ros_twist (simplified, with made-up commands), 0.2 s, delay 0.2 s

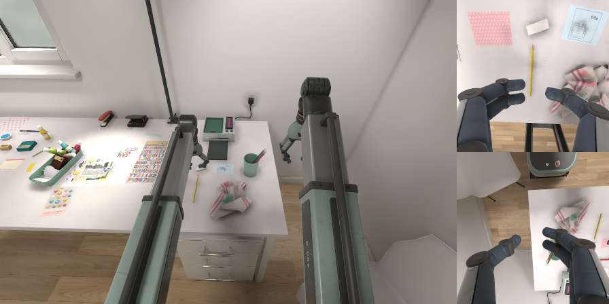R 574 -209 1074, 0 0 -100, 0 100 0, 34, tips 0 -28 145, 12 23 146, -12 23 146. L 713 176 867, 0 0 -100, 0 -100 0, 28, tips 0 27 129, 12 -19 130, -12 -19 130. Camera 44 2 1574, 74 2 -67, 3 -100 0

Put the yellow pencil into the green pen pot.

right_twist: {linear: {x: 0.000, y: 0.000, z: 0.000}, angular: {x: 0.00, y: 0.00, z: 0.00}}
right_gripper: {position: 0.035}
right_thumb: {thumb_x: 0.000, thumb_y: 0.000, thumb_z: 0.000}
right_index: {index_x: 0.000, index_y: 0.000, index_z: 0.000}
right_middle: {middle_x: 0.000, middle_y: 0.000, middle_z: 0.000}
left_twist: {linear: {x: 0.016, y: -0.001, z: -0.068}, angular: {x: 0.00, y: 0.00, z: 0.00}}
left_gripper: {position: 0.017}
left_thumb: {thumb_x: 0.000, thumb_y: 0.000, thumb_z: 0.005}
left_index: {index_x: 0.000, index_y: 0.003, index_z: 0.004}
left_middle: {middle_x: 0.000, middle_y: 0.003, middle_z: 0.004}
